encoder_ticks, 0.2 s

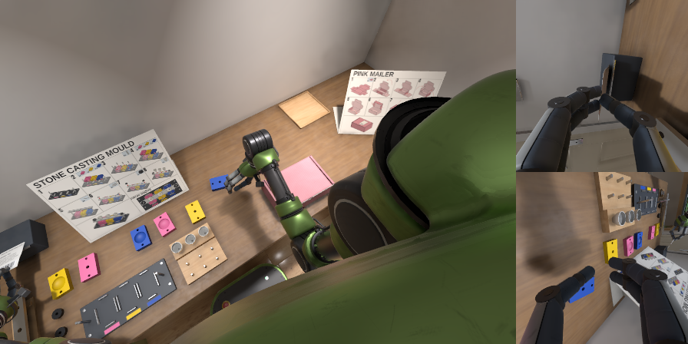R joints 4 -2 111 4 -109 -90, 447 -142 143, 3 69 -72, 3 72 69, 20, tips 0 -19 146, 12 18 147, -12 18 147. L joints 54 18 66 32 -64 -62, 569 626 117, 97 3 -23, -23 -1 -97, 0, tips 0 4 144, 12 -7 147, -12 -8 146. Torso joints 713. Base. Camera 90 -32 901, 42 -26 -87, -52 -85 0
2096,2026,3308,2095,809,1021,20,0,-19,146,12,18,147,-12,18,147,2666,2256,2798,2412,1325,1347,0,0,4,144,12,-7,147,-12,-8,146,713,0,0,2048

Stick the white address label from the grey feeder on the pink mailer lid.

2096,2026,3308,2095,809,1021,20,0,-20,145,12,19,147,-12,18,147,2693,2182,3023,2337,1148,1415,0,0,-9,138,12,6,140,-12,5,141,713,0,0,2048
